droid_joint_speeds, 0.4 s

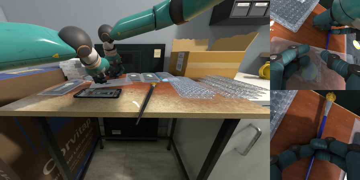R joints 103 73 -81 92 -117 76 -25, 641 -365 9, 33 -32 -89, -32 -92 22, 0, tips 0 -9 130, 12 1 128, -12 8 131. L joints 97 10 -63 78 -155 55 -13, 574 -271 28, 57 -58 -59, -42 -82 40, 19, tips 0 19 145, 12 -18 146, -12 -16 146. Torso joints 335. Camera 155 -64 142, 67 -64 -38, -69 -72 0

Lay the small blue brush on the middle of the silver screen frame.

[0.02, 0.00, -0.05, 0.01, -0.34, 0.01, 0.11, 1.00, 0.000, -0.005, 0.003, 0.000, 0.002, 0.000, 0.000, 0.005, 0.003, 0.00, 0.00, 0.00, 0.00, 0.00, 0.00, 0.00, 0.82, 0.000, 0.000, 0.000, 0.000, 0.000, 0.000, 0.000, -0.003, 0.001, 0.000]
